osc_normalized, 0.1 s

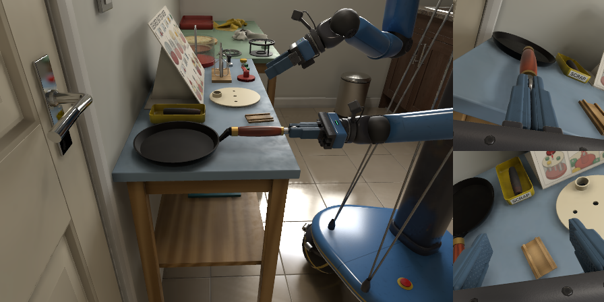R 451 -240 152, 73 -36 -58, -51 -85 -11, 94. L 471 -64 43, 95 -32 1, -31 -92 22, 6. Base. Camera 911 544 418, -33 -79 -52, -93 37 1

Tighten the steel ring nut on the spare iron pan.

[0.000, 0.000, 0.000, 0.000, 0.000, 0.000, -1.00, 0.000, 0.000, 0.000, 0.006, -0.005, 0.001, 0.20, 0.000, 0.000, 0.000]
